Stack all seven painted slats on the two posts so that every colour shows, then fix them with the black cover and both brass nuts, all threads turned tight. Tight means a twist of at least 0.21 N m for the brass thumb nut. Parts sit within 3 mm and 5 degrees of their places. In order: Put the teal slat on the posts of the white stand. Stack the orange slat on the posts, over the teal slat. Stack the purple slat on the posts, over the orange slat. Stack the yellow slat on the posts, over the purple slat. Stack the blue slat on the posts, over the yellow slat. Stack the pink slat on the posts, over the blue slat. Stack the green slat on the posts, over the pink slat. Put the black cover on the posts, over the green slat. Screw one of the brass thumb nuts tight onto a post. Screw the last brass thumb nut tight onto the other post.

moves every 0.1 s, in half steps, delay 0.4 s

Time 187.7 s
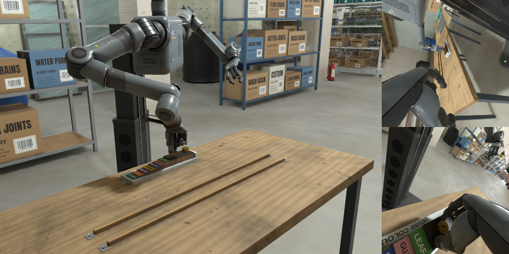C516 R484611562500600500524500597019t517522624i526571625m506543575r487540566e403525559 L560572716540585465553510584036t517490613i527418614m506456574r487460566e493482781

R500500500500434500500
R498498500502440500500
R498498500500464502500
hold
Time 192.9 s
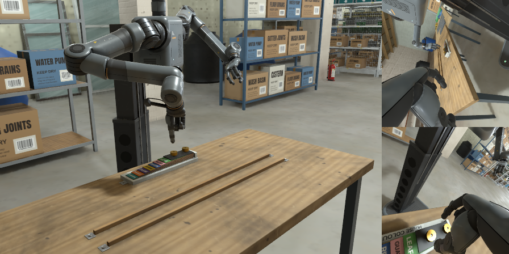C516 R483593563501600500510500599028t516516624i526577625m506544574r487540566e402522558 L561572716539585465553511584036t517490613i527418614m506456574r487460566e493482781

R460482495e478478526
R472488496e485464509
R486494499e494472500
hold
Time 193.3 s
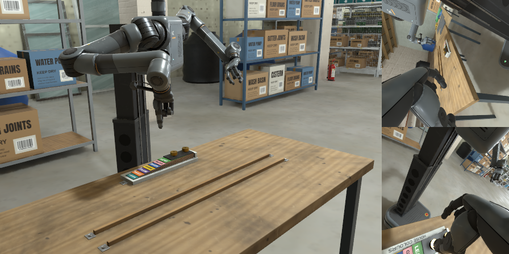C516 R471580562501600499511500599028t517516624i526577625m506544574r487540567e394526572 L560572716540585464553511584036t517490613i527418614m506456574r487460566e493482781

hold
hold
hold
hold
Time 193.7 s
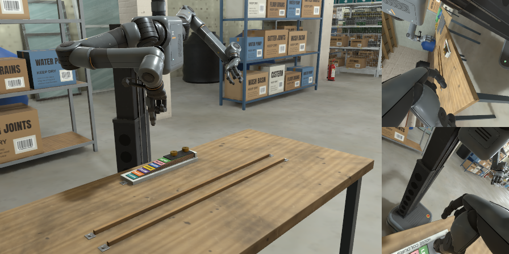C516 R466578561500600500511500599028t517516624i526577625m506544574r487540567e390520576 L561572716539585465553511584036t517490613i527418614m506456574r487460566e493482781

hold
hold
hold
hold
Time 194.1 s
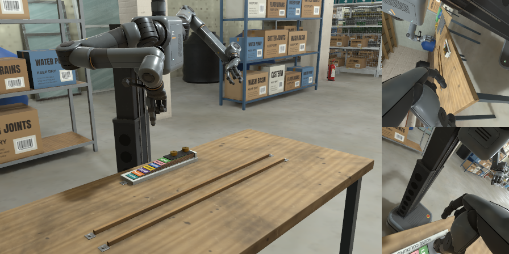C516 R466578561500600500510500599028t517516624i526577625m506544574r487540567e390520576 L561572716539585465553510584036t517490613i527418614m506456574r487460566e493482781

hold
hold
hold
hold
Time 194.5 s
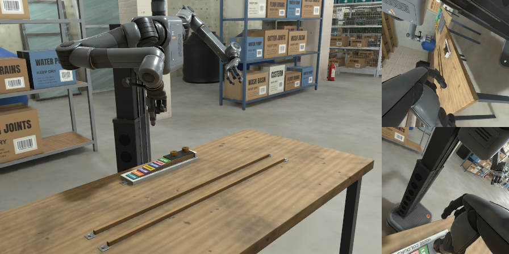C516 R466578561500600500510500599028t517516624i526577625m506544574r487540567e390520576 L561572716539585465553511584036t517490613i527418614m506456574r487460566e493482781

done
